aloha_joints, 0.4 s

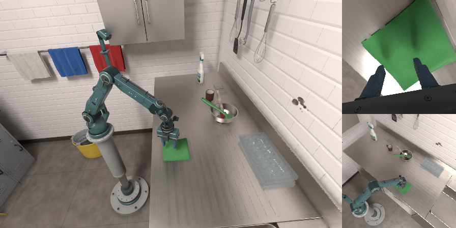R joints 24 36 93 0 51 -91, 458 -201 946, 0 0 -100, 92 -39 0, 55. Camera 478 -807 1647, 1 78 -62, 100 -6 -7
[0.415, 0.629, 1.623, -0.002, 0.893, -1.585, 0.50]

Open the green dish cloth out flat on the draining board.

[0.397, 0.549, 1.749, -0.001, 0.845, -1.878, 0.46]
